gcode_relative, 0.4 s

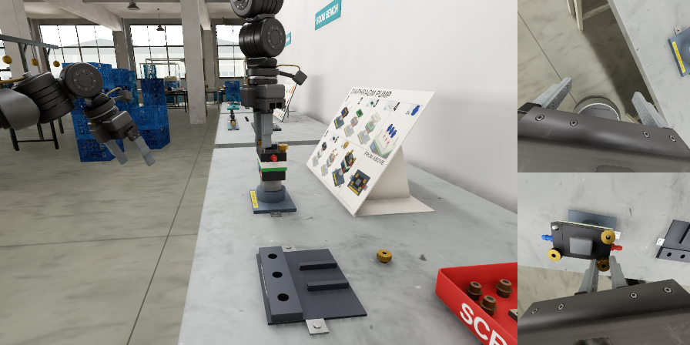R 552 -142 165, 0 0 -100, -48 -88 0, 20. L 426 157 111, 40 -11 -91, -3 -99 11, 110. Base. Camera -7 -512 298, 79 54 -29, 56 -83 -2

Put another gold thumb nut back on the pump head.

T1 G91 G1 X-0.6 Y-0.3 Z-9.1 A0.0 B0.0 C0.6 S0.5
